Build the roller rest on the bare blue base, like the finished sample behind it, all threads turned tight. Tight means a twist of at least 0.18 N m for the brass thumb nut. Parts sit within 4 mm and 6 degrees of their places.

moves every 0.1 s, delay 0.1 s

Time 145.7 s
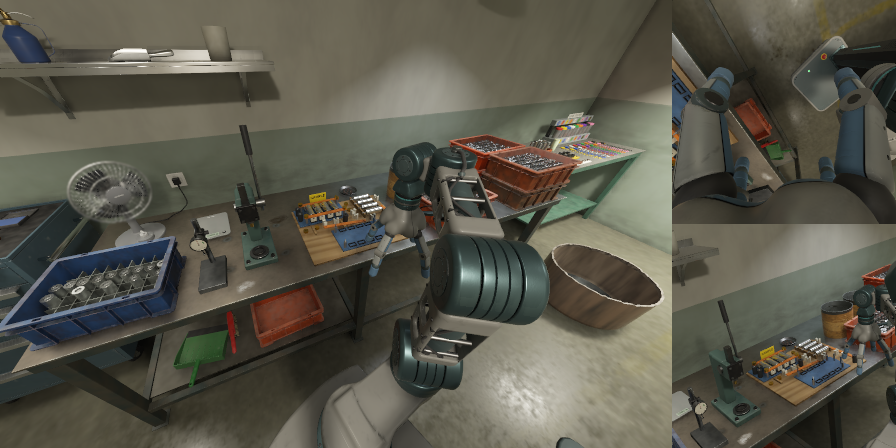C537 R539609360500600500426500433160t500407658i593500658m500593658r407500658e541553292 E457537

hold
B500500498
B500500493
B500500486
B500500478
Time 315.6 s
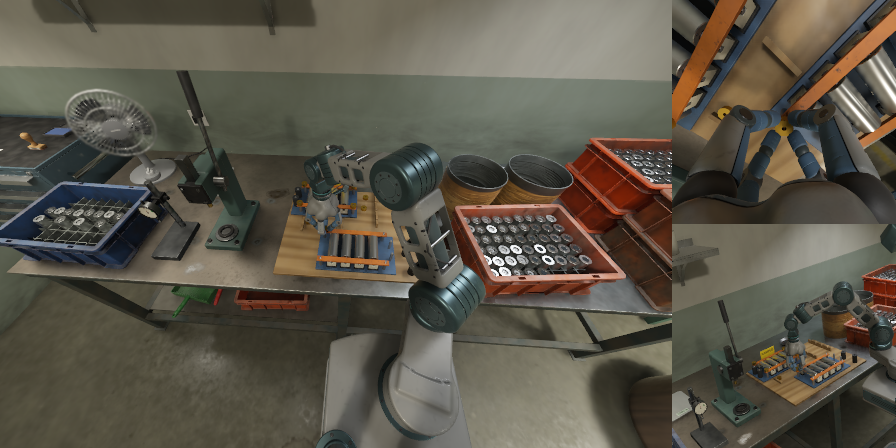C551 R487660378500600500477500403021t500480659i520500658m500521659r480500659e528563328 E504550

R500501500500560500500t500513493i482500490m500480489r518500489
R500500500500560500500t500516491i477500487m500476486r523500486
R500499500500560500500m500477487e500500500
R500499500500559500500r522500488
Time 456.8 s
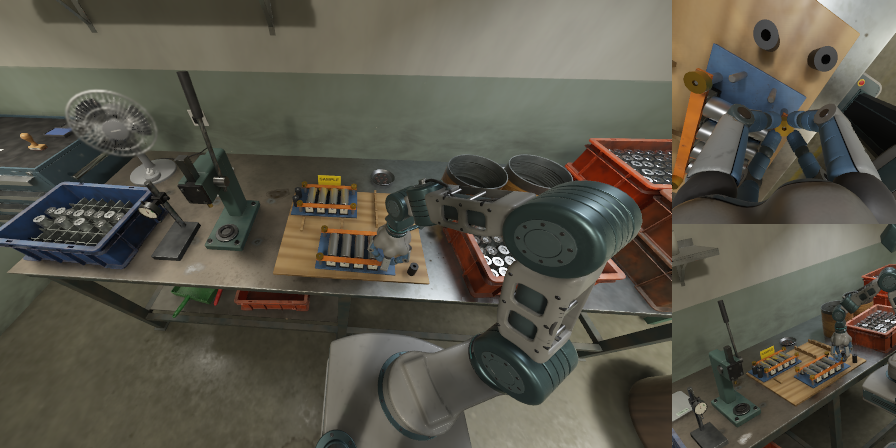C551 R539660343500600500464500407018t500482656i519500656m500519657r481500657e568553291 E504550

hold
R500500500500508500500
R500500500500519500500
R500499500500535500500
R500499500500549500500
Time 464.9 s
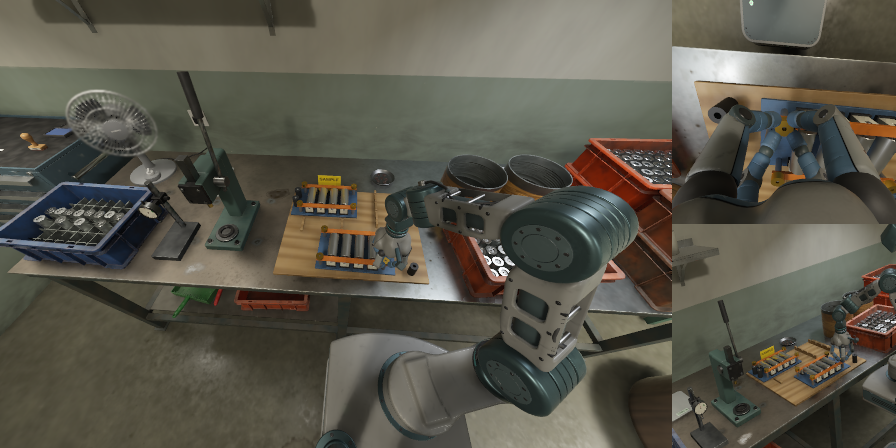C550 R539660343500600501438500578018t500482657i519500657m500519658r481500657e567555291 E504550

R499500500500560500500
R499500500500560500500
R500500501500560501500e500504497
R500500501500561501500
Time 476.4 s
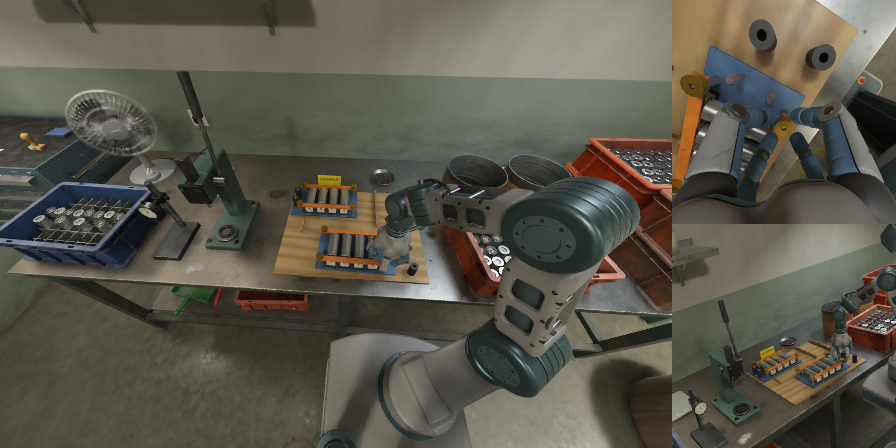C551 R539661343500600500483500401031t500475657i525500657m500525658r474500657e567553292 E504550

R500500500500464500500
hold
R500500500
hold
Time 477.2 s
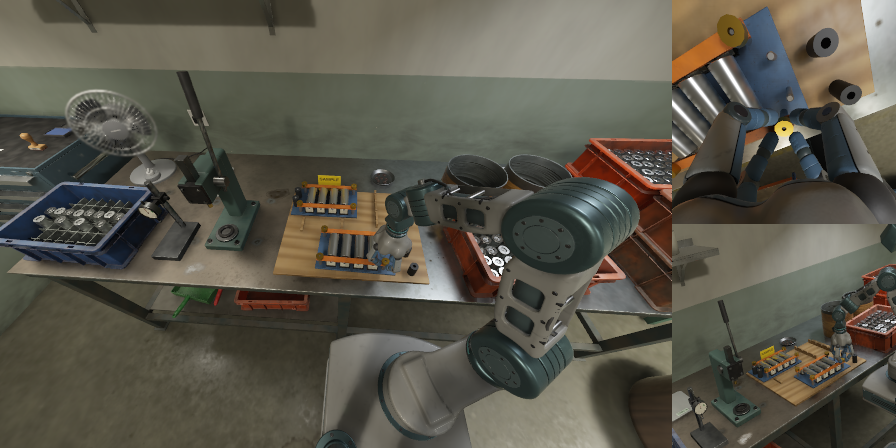C551 R539661343500600500523500403025t500478657i522500657m500522658r477500657e567553292 E504550

R500500500500548500500t500504500i495500500m500495500r504500500
R500500500500558500500t500502501i499500500m500499500
R500500500500560500500t500502499i495500498m500494498r503500499e500503497
R500500500500561500500t500508496i487500493m500486493r512500494
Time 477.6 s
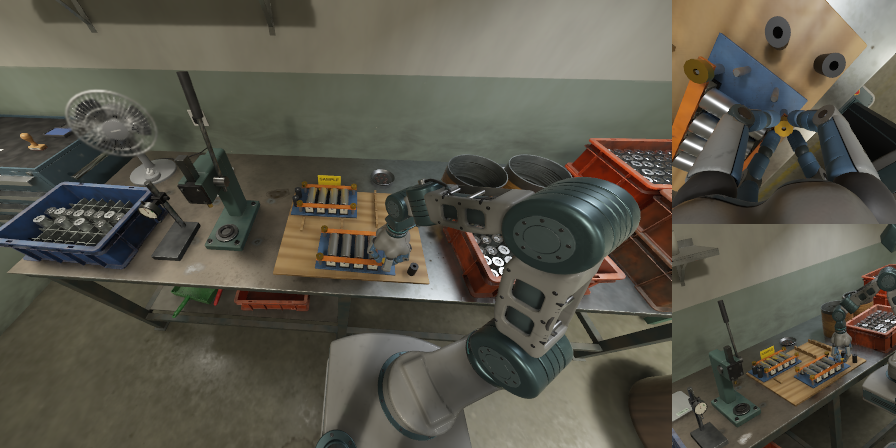C551 R539661343500600500456500410021t500480658i520500658m500520659r479500658e567553292 E504550

R500500500500561500500t500513492i478500488m500477487r519500489
R500500500500560500500t500515492i477500487m500476486r522500488
R500499500500560500500t500514493
R500499500500561500500t500513493r520500489
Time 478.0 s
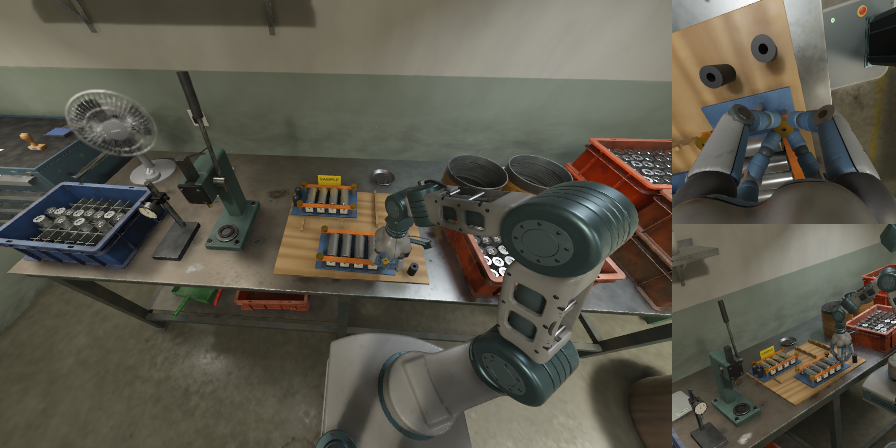C551 R539661343500600500403500478018t500481657i518500657m500519658r481500657e567554291 E504550

R500499500500561500500e500503497
R500499500500561500500
R501499500501560500500
R501499500500560500500
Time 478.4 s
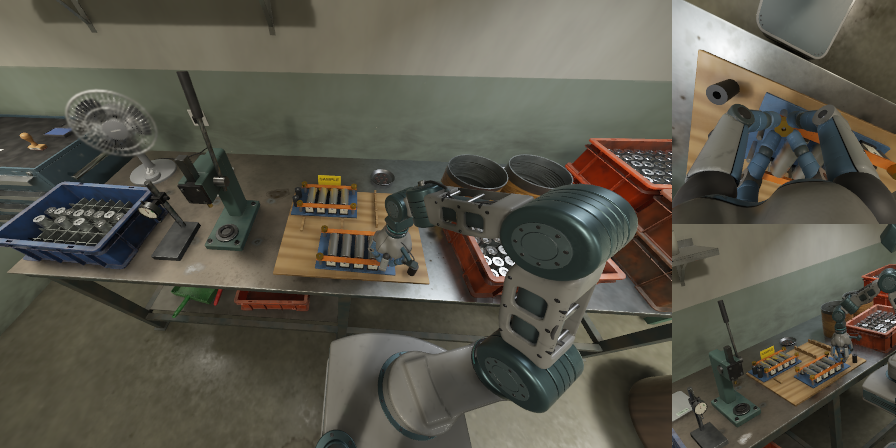C550 R539661343500600500415500553018t500481656i518500657m500519658r481500657e567554291 E504550

R501499500500561501500
R501499500500561501500
R501499500500561500500e499504497
R500499500500561500500
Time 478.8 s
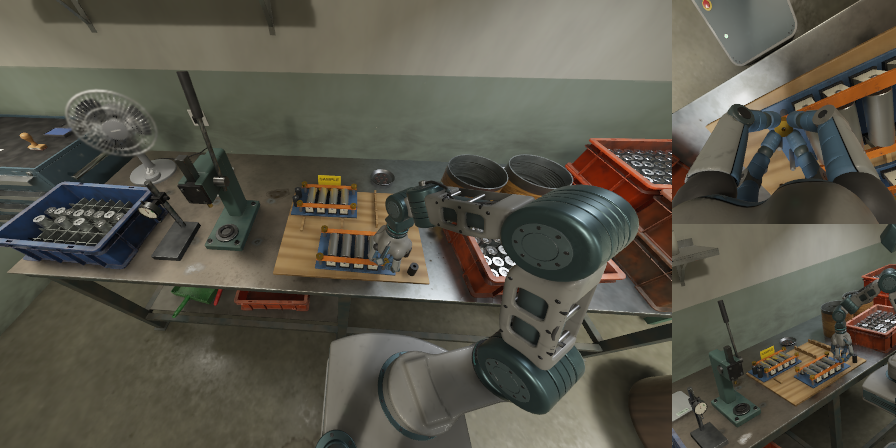C551 R539661343500600500499500600018t500481656i518500657m500518658r481500657e567555290 E504550

R501499500500560500500
R501500500500560500500
R500499500500561500500
R500499500500561501500
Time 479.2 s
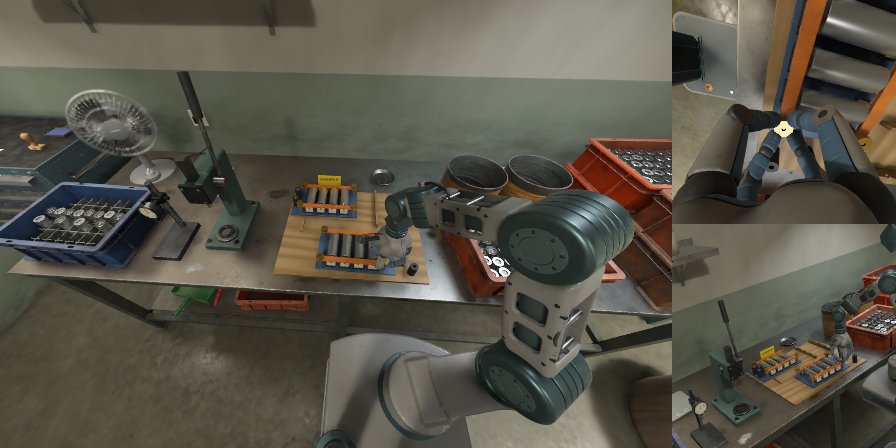C551 R539661343500600500569500572018t500481656i518500657m500518658r481500657e567556290 E504550

R500499500500560501500e500505495
R500499500501560500500
R500499500501561500500
R500500500500561500500
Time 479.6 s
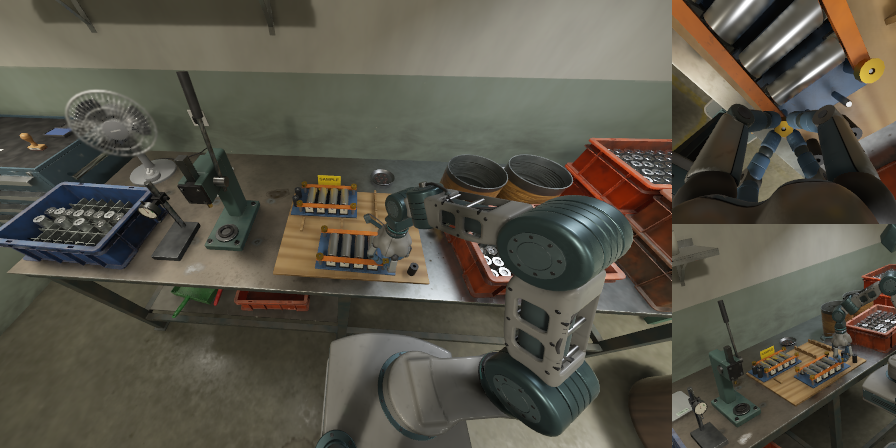C551 R539661343500600501598500480018t500481656i518500657m500518658r481500657e567557289 E504550

R500499500500556501500
R500499500500535500500
R500499500500513500500
Rt500511495i482500490m500480489r517500491
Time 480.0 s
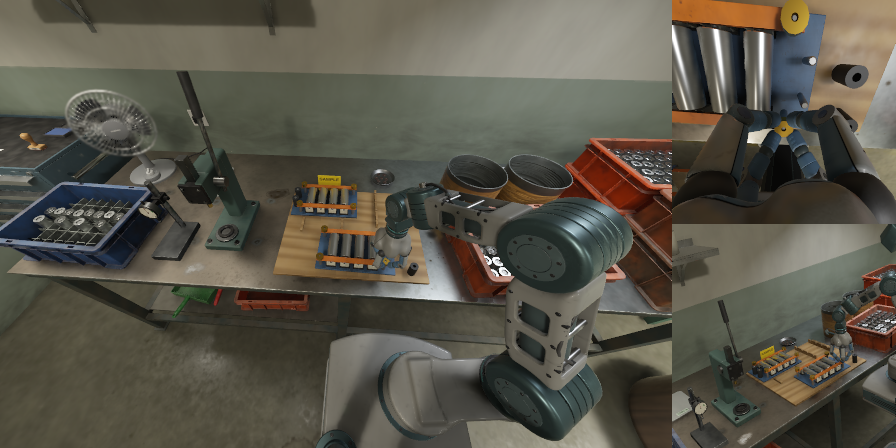C551 R539661343500600500566500425018t500481656i518500657m500518658r481500657e566557288 E504550

Rt500509496i485500492m500484491r514500493
Rt500506497i488500494m500487494r511500495
Rt500502499i496500498m500496498r504500498
R500499500500498500500t500499500i501500500m500501500r499500500
R500499500500497500500t500497500i503500500m500503500r497500500
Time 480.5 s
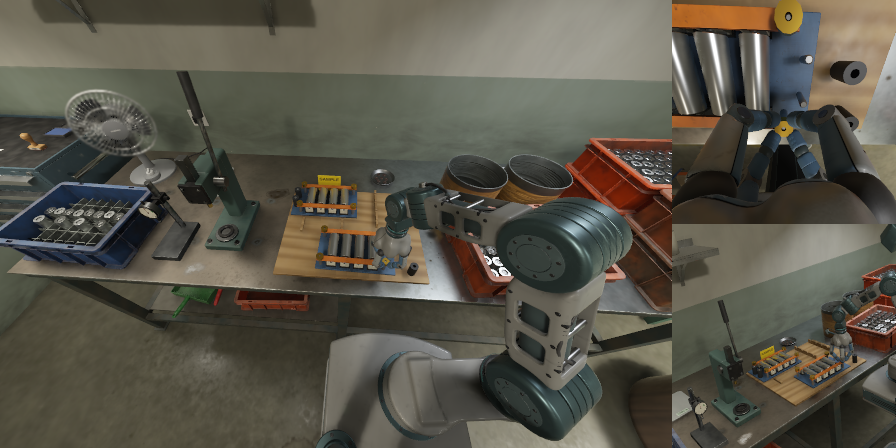C551 R539661343500600500566500425020t500480657i519500657m500519658r480500657e566557288 E504550

R500499500500493500500t500496500i504500500m500504500r496500500
R500500500500474500500
R500500500500454500500i503500500m500504500r498500500
R500500500500444500500t500499500i503500500r499500500e500500500
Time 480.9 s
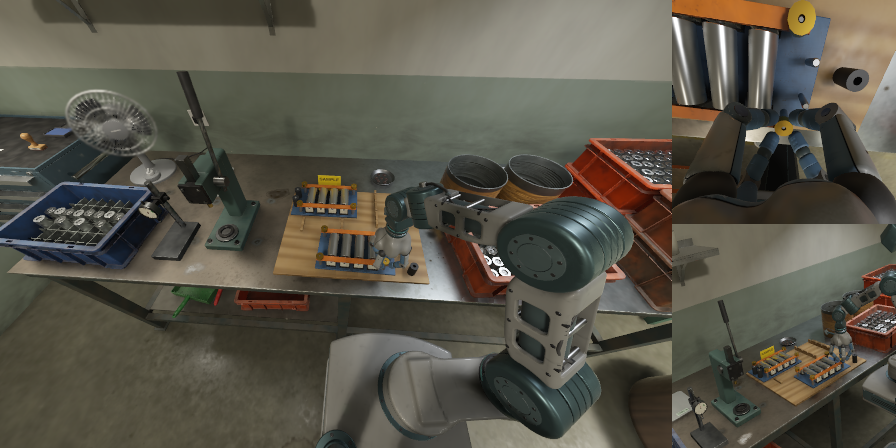C551 R539661343500600500578500438027t500477657i523500657m500523658r477500657e567557289 E504550

R500500500500441500500t500499500i502500500r499500500
R500500499500441500500
R500500500500441500500r499500500
R500500500500441500500
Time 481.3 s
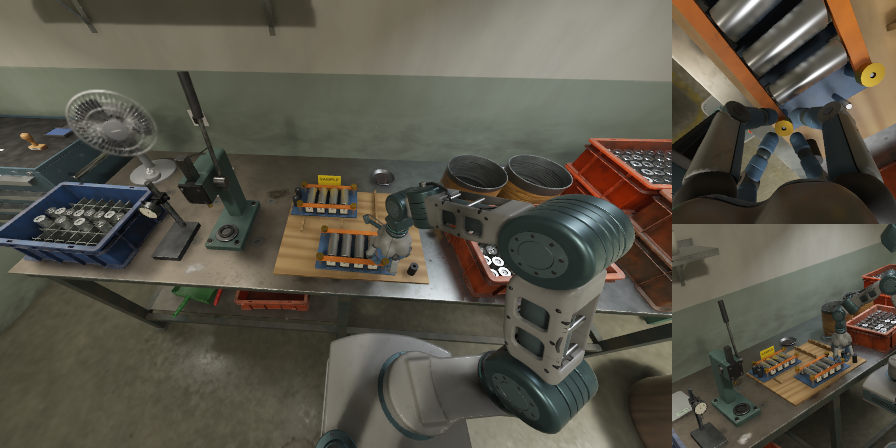C551 R539661343500600500596500528031t500475657i525500658m500525658r475500657e567556289 E504550

R500500500500441499500
R500500500500441499500t500499501e499501500
R500500500500441500500
R500500500500441500500
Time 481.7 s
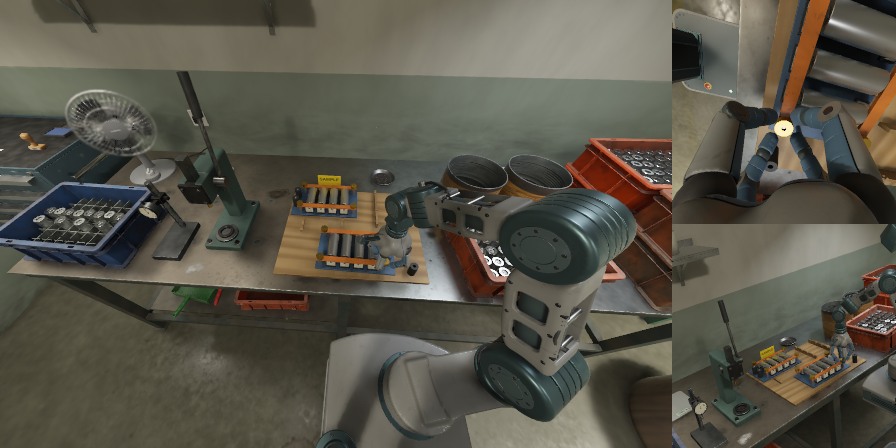C551 R539661343500600500550500587031t500475657i525500658m500526658r475500657e567556290 E504550

R500500501500441500500
R500500501500441499500
R500500499500441499500
R500500500500441500500
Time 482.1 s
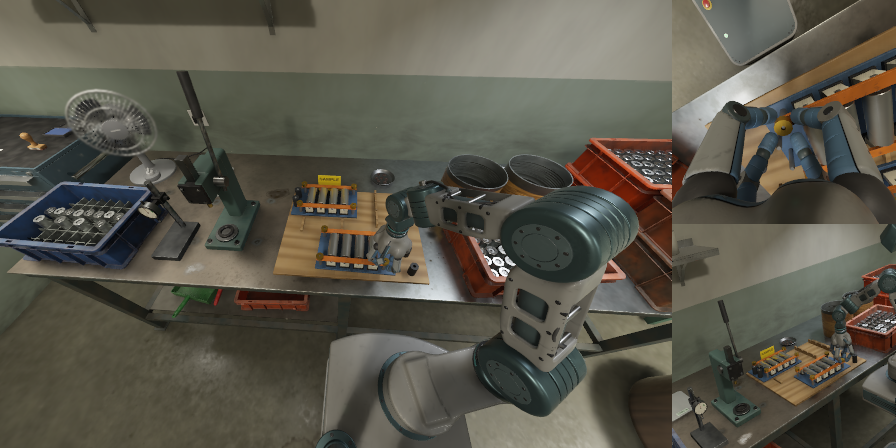C551 R539661343500600500466500594032t500474658i525500658m500526658r475500657e567555290 E504550

R500500500500441500500
R500499500500441499500e499501499
R500500500500441499500
R500500500500441500500
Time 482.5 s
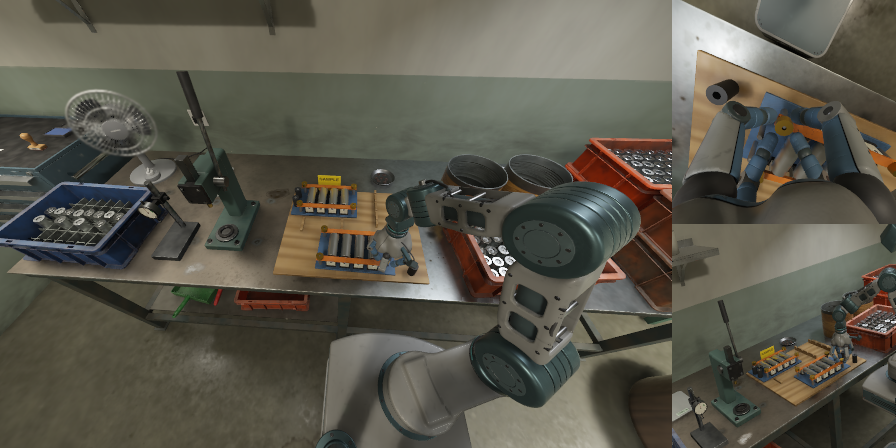C551 R539661343500600500406500535032t500474658i525500658m500526658r475500657e567554291 E504550

R500500500500441500500
R500500500500441500500
R500500499500441499500
R500500500500441499500
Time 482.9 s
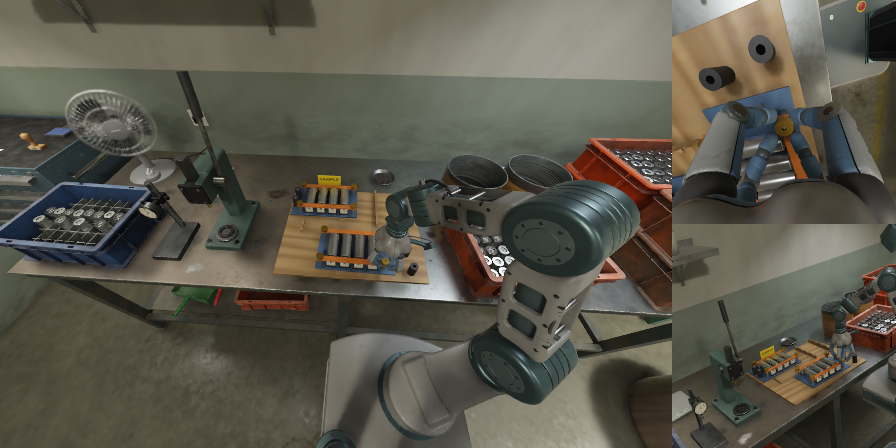C551 R539661343500600500419500441032t500474658i525500658m500526658r475500657e567553292 E504550

R500500500500441500500
R500500500500441500500e500501499
R500500500500446500500
R500500500500466500500
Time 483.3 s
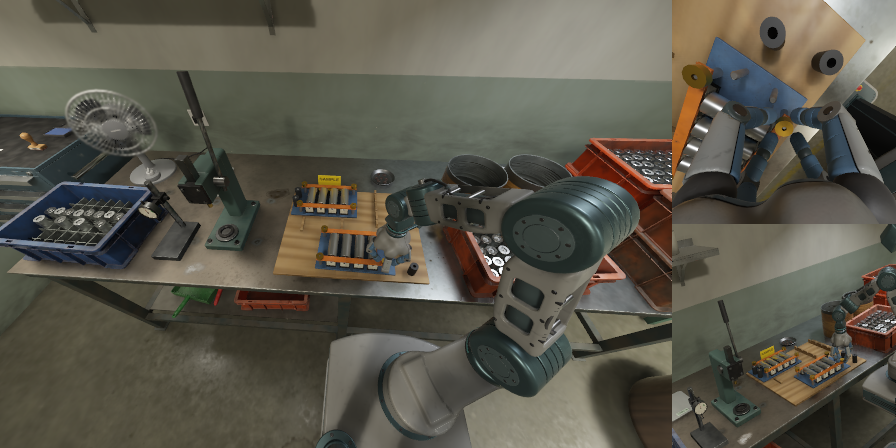C551 R539661343500600500492500400032t500474658i525500658m500526658r475500657e567553292 E504550

R500500500501487500500
hold
R500499499500500500500
hold
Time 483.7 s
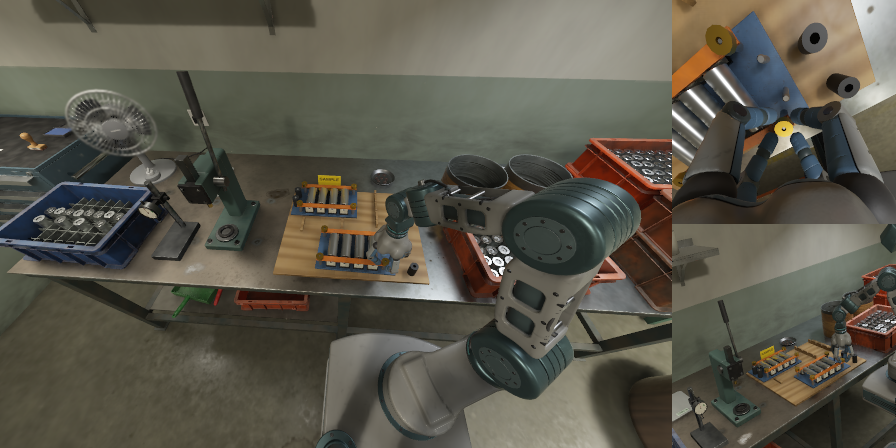C551 R539661343500600501513501401032t500474658i525500658m500526658r475500657e567553292 E504550

hold
R500501500500502500500t500506500i495500500m500494500r504500501
R500501500500507500500
R500500500500527500500t500506499i495500500m500494499r504500500
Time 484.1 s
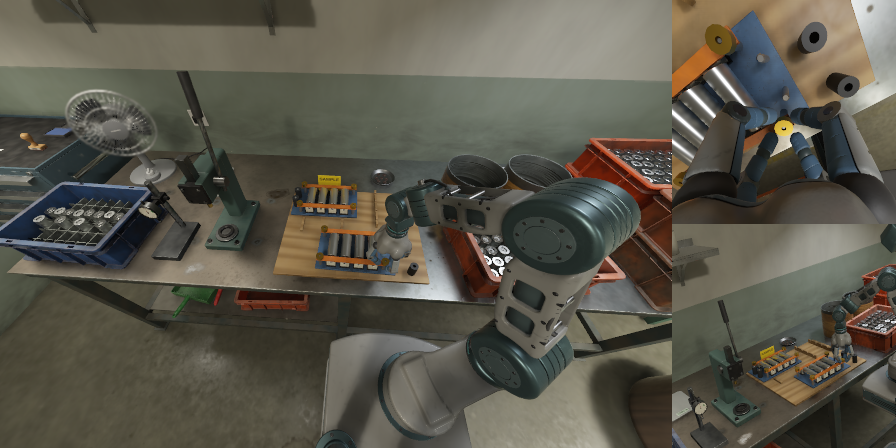C551 R539661343500600500510500401028t500477658i523500658m500523658r476500657e567553292 E504550

R500500500500548500500t500506500i495500500m500494500r505500500
R500500500500559500500t500501500i495500500m500499500r506500500
R500500500500561500500t500501499i499500499m500498499r501500499e500502498
R500501500500560500500t500507496i490500495m500489494r509500495
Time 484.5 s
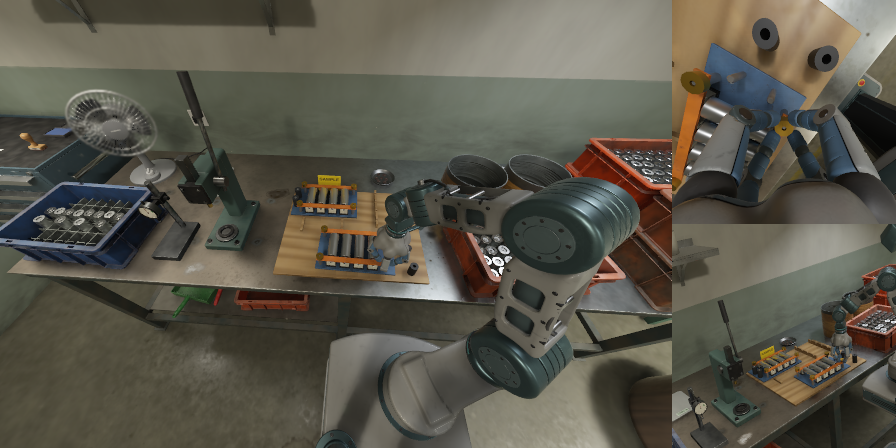C551 R539661343500600500444500417022t500480659i520500659m500521659r480500659e567553292 E504550

R500501500500560500500t500513493i482500490m500481490r516500491
R500500500500561501500t500516492i477500487m500476487r523500487
R499500502501561501500i481500489r525500486
R500500502500561500500e499504498
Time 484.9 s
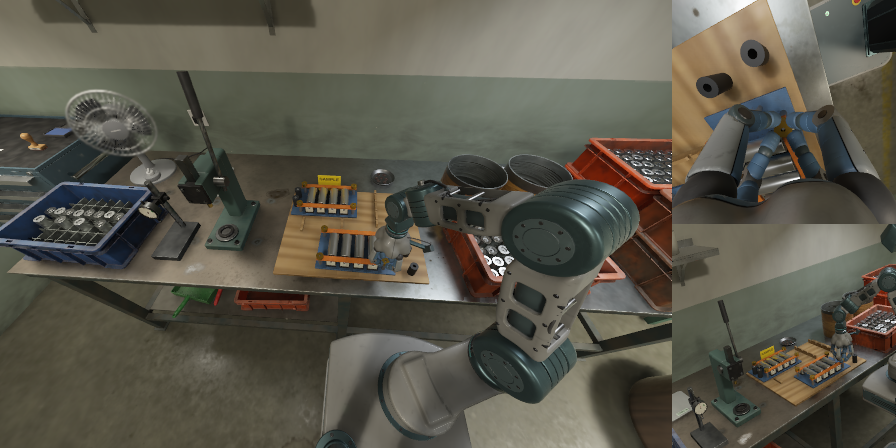C551 R539661343500600500402500479018t500481657i517500656m500519657r479500658e567553292 E504550

R500500502500561500500r524500487
R500500502500561500500
R501500502500561500500
R501499501500561500500
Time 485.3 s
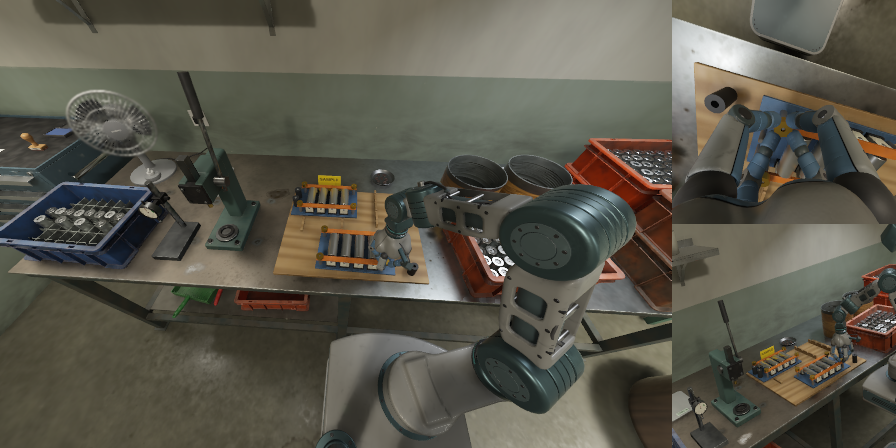C550 R539661343500600500423500563018t500481657i517500656m500518657r480500657e567555291 E504550

R501499501501561500500
R501499501500560500500e500504496
R502499501500561500500
R502499500500561500500
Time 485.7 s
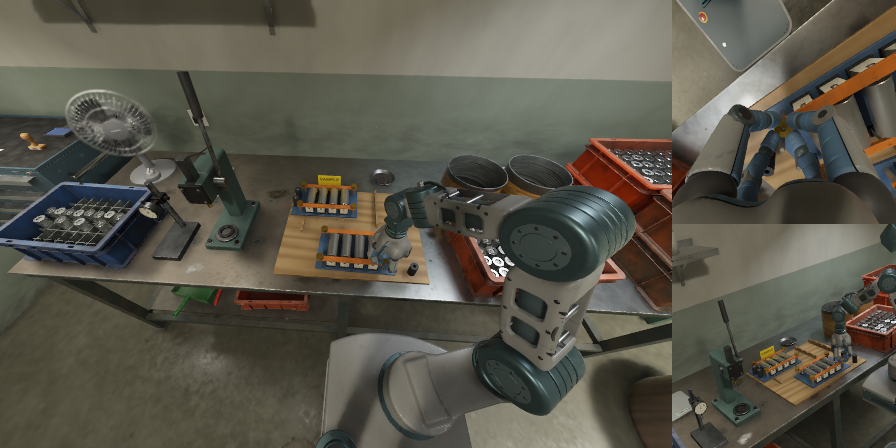C551 R539661343500600500500500600018t500481657i517500656m500519657r480500657e567555290 E504550

R502499500500561500500i482500490m499477488
R501499500501561500500m499477488
R501499499501557500500m498477487
R501499499500538501500m498477487
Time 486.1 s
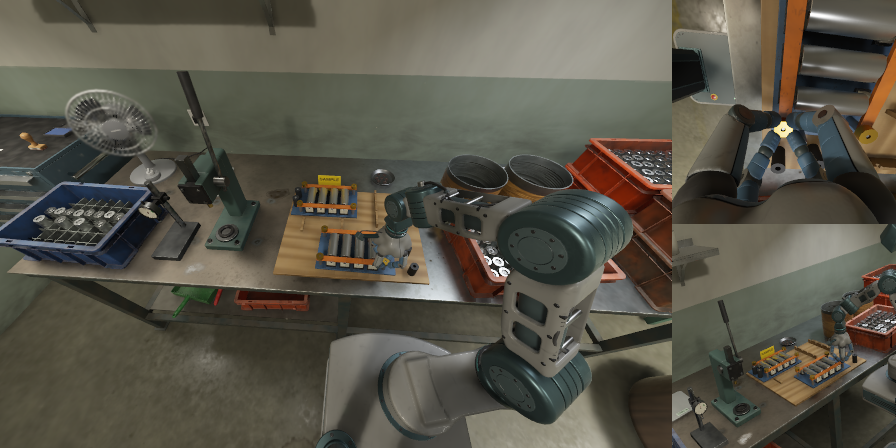C551 R539661343501600500578500562018t500481657i517500656m500519657r480500657e567556290 E504550

R501499499500518501500m498477487
R501499499500507500500m498477487
Rm498477487
Rm498477487
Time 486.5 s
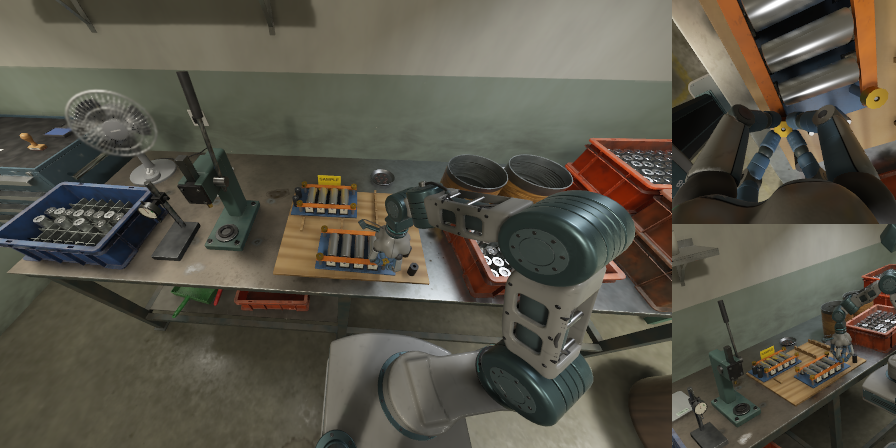C551 R539661343500600500595500530018t500481657i517500657m500519658r480500657e567556290 E504550

Rm498477487
R501499499500502500500m498477487
R501499499500512500500m498477487
R501499499500524500500m498477487e500503496
R501499499500530500500m497477486r524500486
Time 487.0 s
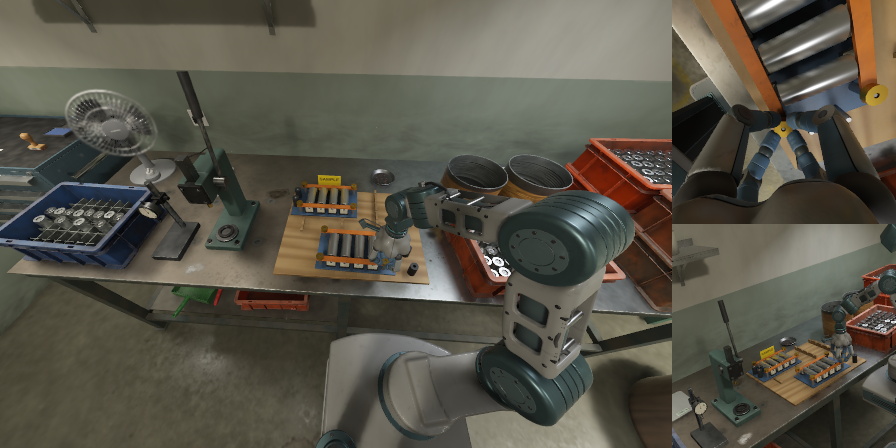C551 R539661343500600500597500524018t500481657i518500657m500519658r480500657e567556290 E504550

R501499499500529500500m497477487r524500487
R501499499500521500500m497477487
R500499499500513500500t499515493m497477487
Rm497477487
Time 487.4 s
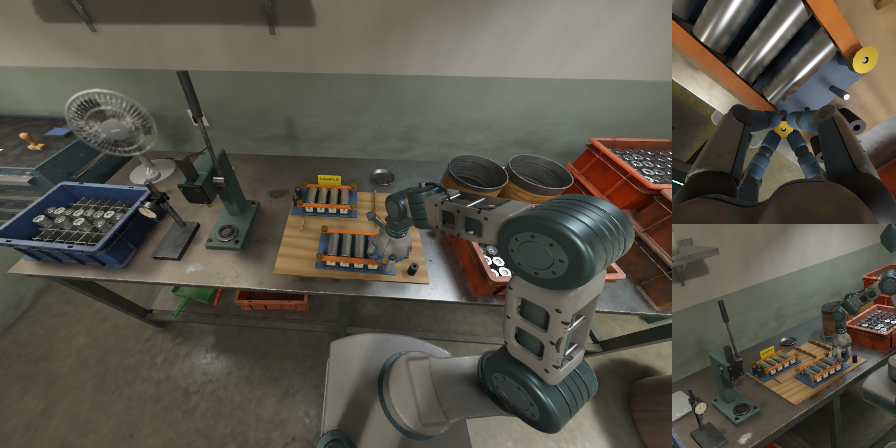C551 R539661343500600501599500485019t500481657i518500657m500519658r480500657e567557289 E504550

R500499499500503500500m497477487
Rm497477487
Rm497477487
Rt499511495i485500493m498482491r518500491
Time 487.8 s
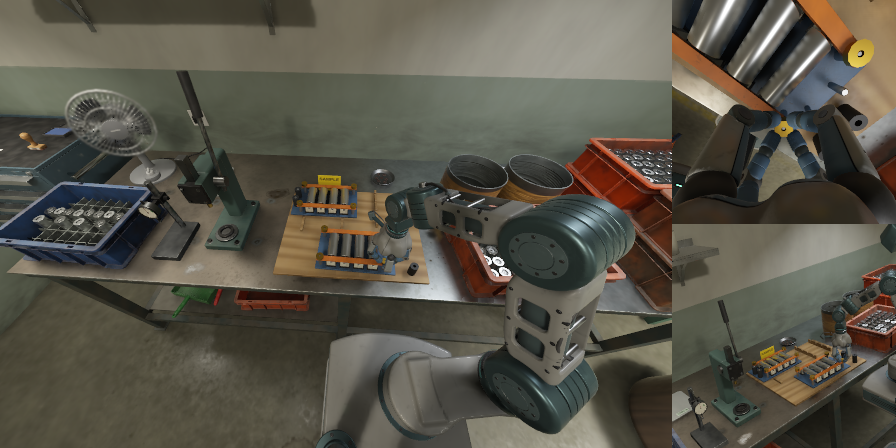C551 R539661343500600501598500483019t500481657i518500657m500519658r480500657e567557289 E504550

R500499499500500500500t500504498i495500498m499494497r506500497
R500499499500499500500t500499500i501500500m500501500r499500500
R500499499499499500500t500497500i503500500m500503500r497500500
R500499500499494500500t500495500i505500500m500505500r495500500
R500500500500475500500i503500499
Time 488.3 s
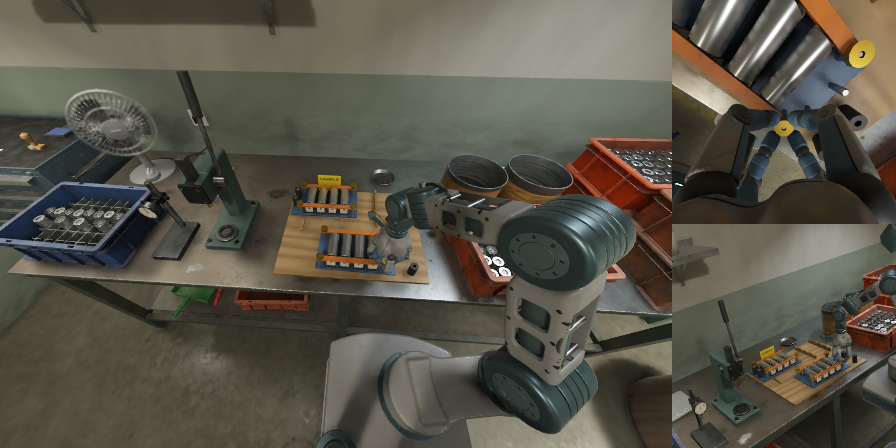C551 R539661343500600500599500485024t500478658i521500658m500522658r478500657e567557289 E504550

R500500500500454500500r498500500
R501500500500444500500i502500500r499500500
R500500501500441500500
R500500500500441500500e500500500
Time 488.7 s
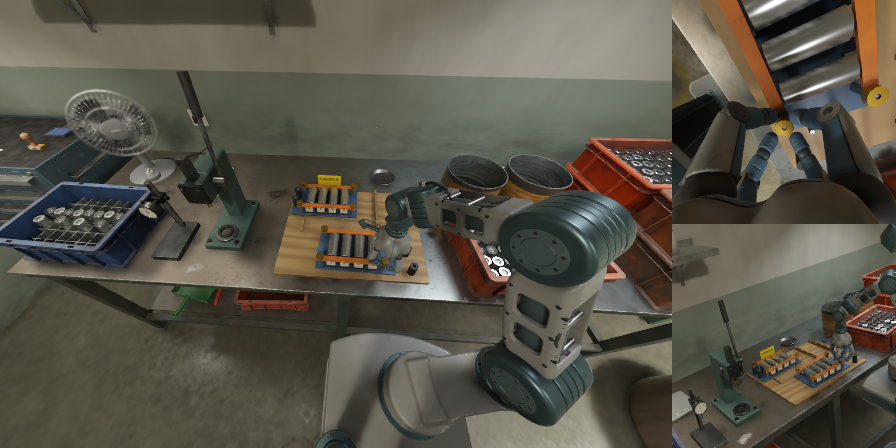C551 R539661343500600500592500540031t500475658i524500657m500525658r475500658e567556290 E504550

R500500500500445500500
R500500500500465500500
hold
hold
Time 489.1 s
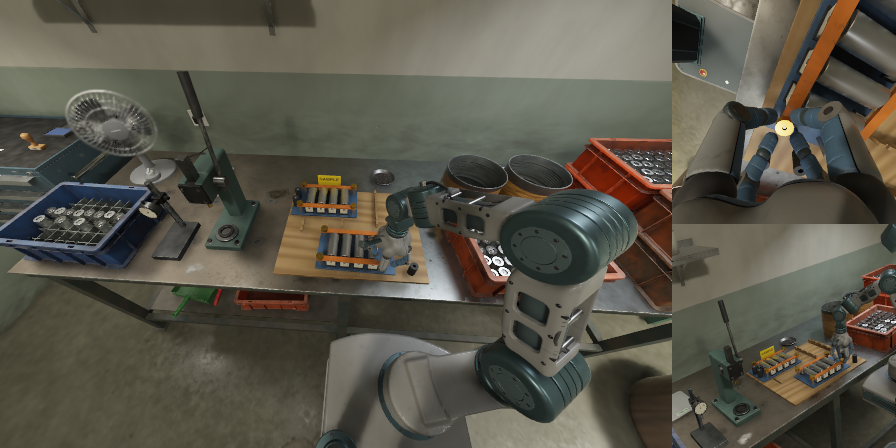C551 R539661343500600500540500592031t500475658i525500657m500525658r475500658e567555290 E504550

hold
Rt500505500i496500500m500494499r505500500
hold
Rt500505500i496500500m500494500r505500500
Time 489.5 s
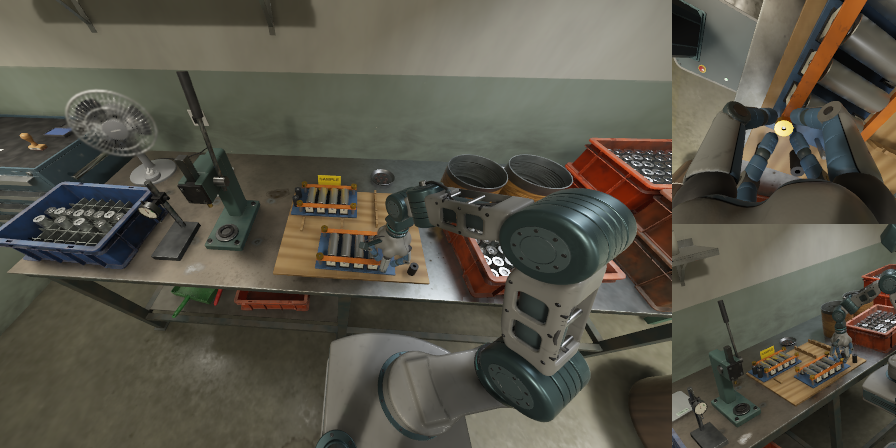C551 R539661343500600500541500591029t500476658i524500657m500524658r475500658e567555290 E504550

Rt500501500i496500500m500498500r505500500
Ri495500501m500501500r501500500
R500501500t500508496i491500496m500489495r511500495
Rt500515492i481500489m500479488r521500488
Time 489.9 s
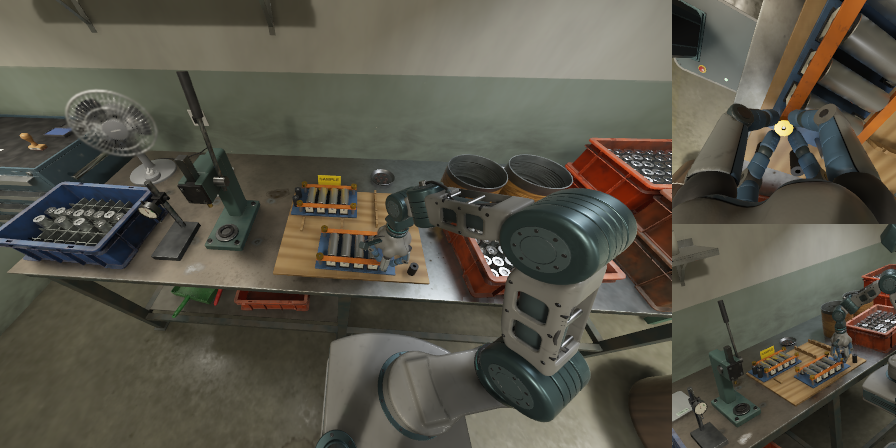C551 R539661343500600500541500591023t500479658i520500658m500521658r479500658e567555290 E504550

Rt500520489i473500482m500471482r529500482
Rt500517491i476500486m500475485r526500485
Rt500518490i475500484m500473484r527500483
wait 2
R500499500500506500500t500518491r527500484
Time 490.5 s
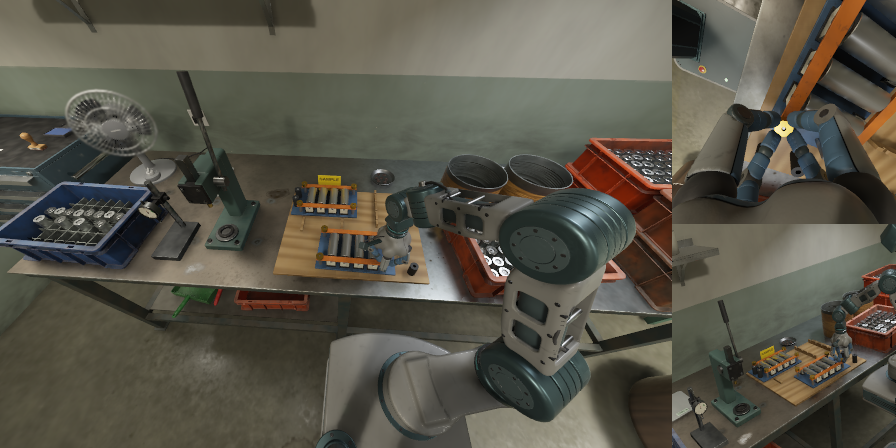C551 R539661343500600500541500591019t500481657i519500656m500519657r481500657e567555290 E504550

R500499500500514500500
R500499500500517500500
R500499500500518500500
R500499500500518500500
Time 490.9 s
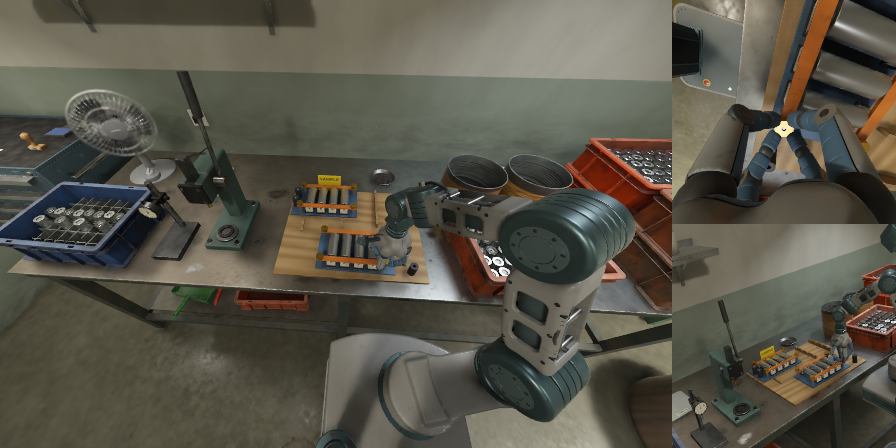C551 R539661343500600500558500581018t500482656i519500656m500519657r481500657e567555290 E504550

R500499500500517500500
R501499500500514500500
R501499500500510500500
hold
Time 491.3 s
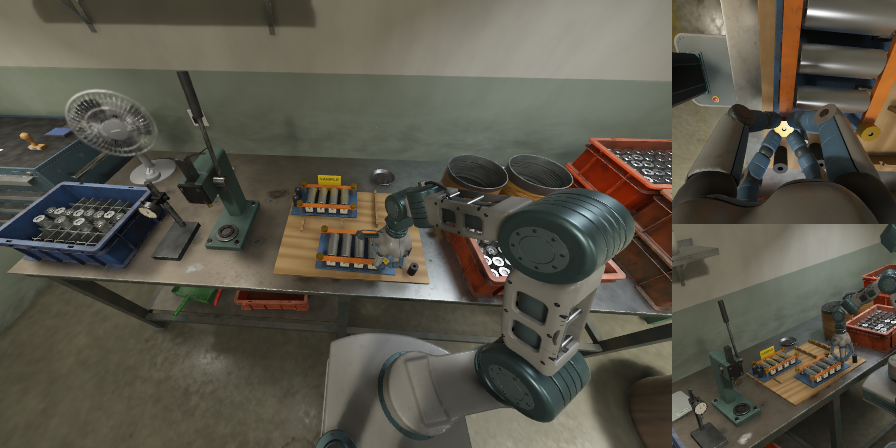C551 R539661343500600500575500566018t500482656i518500656m500519657r482500657e567556290 E504550

hold
Rt500512494i481500490m500479489r520500489
R500498500t500504498i493500497m500493497r507500497
Rt500499500i501500500m500501500r499500500
Rt500497500i503500500m500503500r497500500
Rt500497500i503500500m500504500r496500500
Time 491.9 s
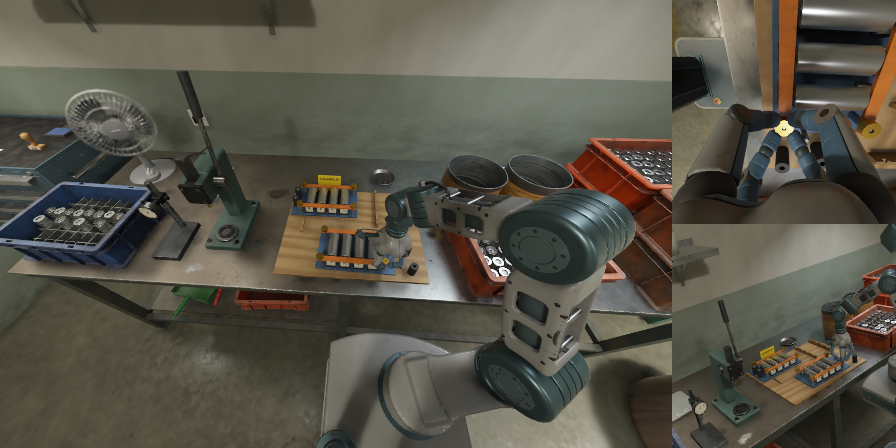C551 R539661343500600500575500566020t500481657i520500657m500520657r480500657e567555290 E504550

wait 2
Rt500498500i502500500m500502500r498500500
Rr498500500
Rt500498501i502500501
R500500500500497500500t500498501i502500501m500501500
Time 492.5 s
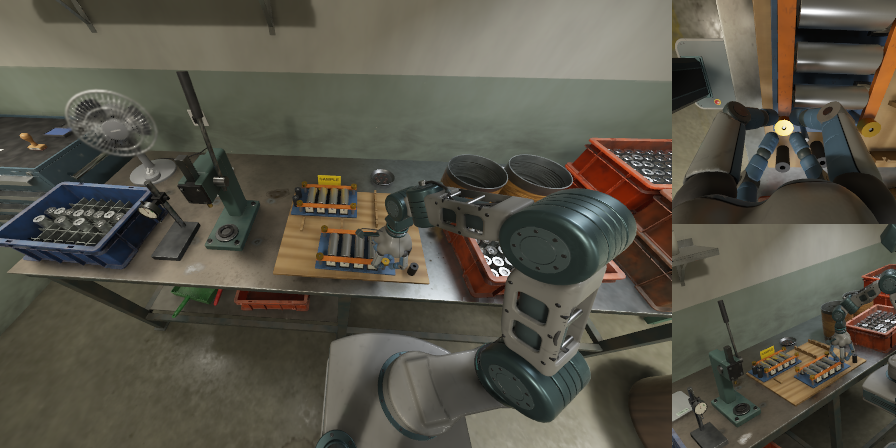C551 R539661343500600500576500565029t500476657i524500657m500524657r476500657e567555290 E504550

R500500500500482500500
R500500500500469500500
R500500501500475500500
R500500500
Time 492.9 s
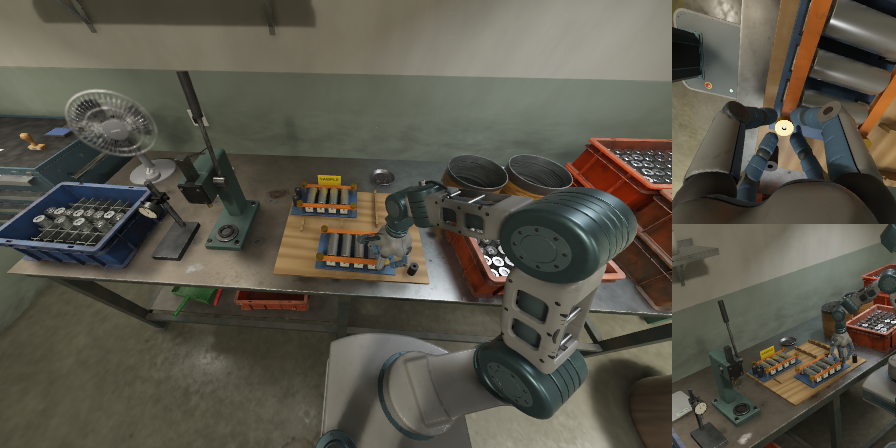C551 R539661343500600500554500584031t500475658i525500657m500525657r475500657e567555290 E504550

hold
hold
R500501500t500505500i495500500m500496500r504500500
hold
R500501500t500505500i495500500m500496500r504500500
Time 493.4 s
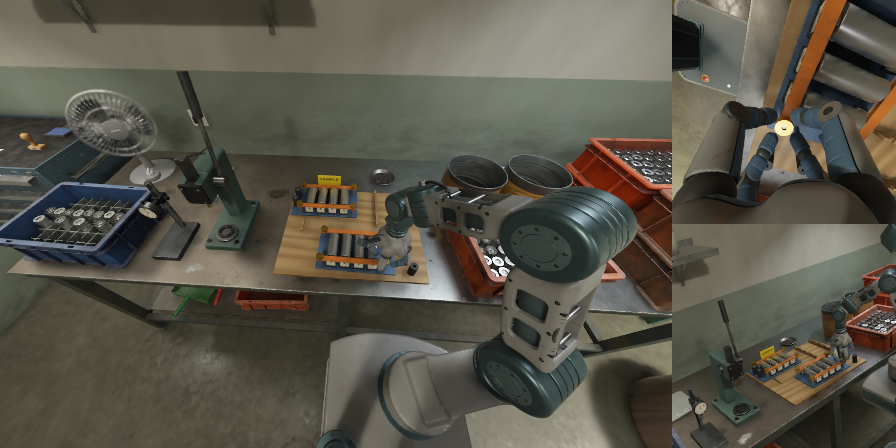C551 R539661343500600500551500586030t500475658i525500658m500525657r475500657e567555290 E504550

Rt500505500i495500500m500496500r505500500
Rt500501500i499500500m500496500r505500500
Rt500504498i494500498m500495498r505500498
R501501500500501500500t500512493i482500490m500483491r517500490
R500501500500508500500t500520489i471500482m500473483r527500483e499504497
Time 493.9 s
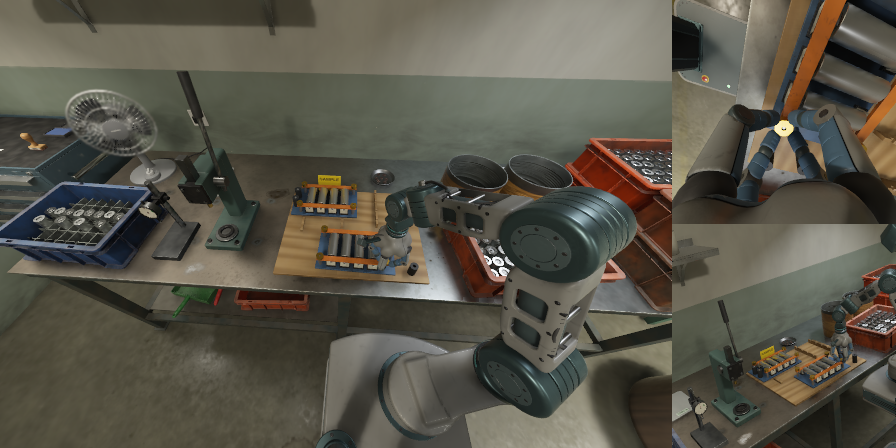C551 R539661343500600500551500586021t500480658i520500658m500520658r480500658e567555290 E504550

R500501500500515500500t500522487i468500479m500470480r531500480
R501500500500518500500t500521488i470500480m500471481r530500481
R501499501500518500500t500520489i470500481
R501499501500514500500
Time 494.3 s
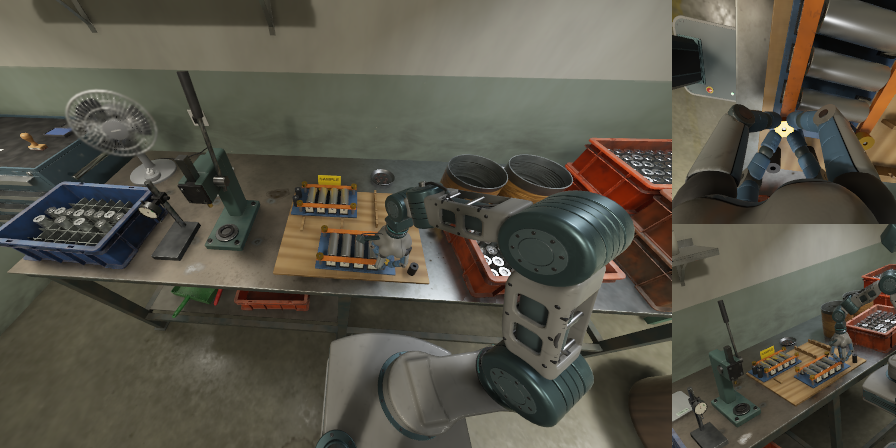C551 R539661343500600500568500574017t500482656i518500656m500519656r482500656e567556290 E504550

R501499501500510500500
hold
hold
hold
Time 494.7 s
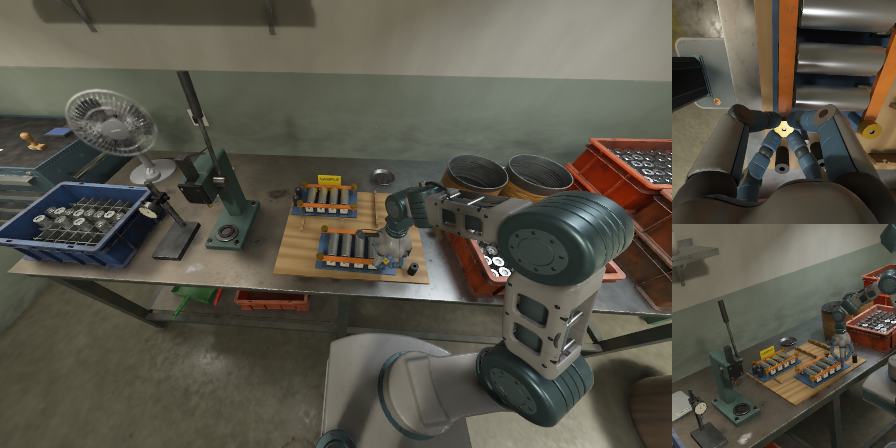C551 R539661343500600500575500566018t500482656i518500656m500519656r482500656e567556290 E504550

Rt500510495i484500492m500485492r515500492
R500498500t500500501i499500500m500501500r499500500
Rt500498500i502500500m500502500r498500500
Rt500496500i504500500m500504500r496500500
Rt500497499i503500499
hold
